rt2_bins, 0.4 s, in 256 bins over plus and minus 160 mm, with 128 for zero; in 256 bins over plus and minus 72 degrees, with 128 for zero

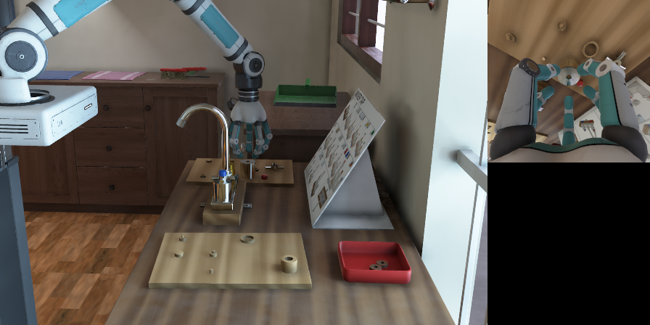R 557 342 891, 0 0 -100, 96 -30 0, 55, tips 0 -35 146, 34 -11 147, 21 28 147, -21 29 146, -34 -10 147. Base. Camera 678 -1242 1352, -8 95 -30, 100 8 0

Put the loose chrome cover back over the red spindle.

0 128 129 125 128 128 128 167 128 128 128 128 128 128 128 128 128 128 128 128 128 128 128 128 128 128
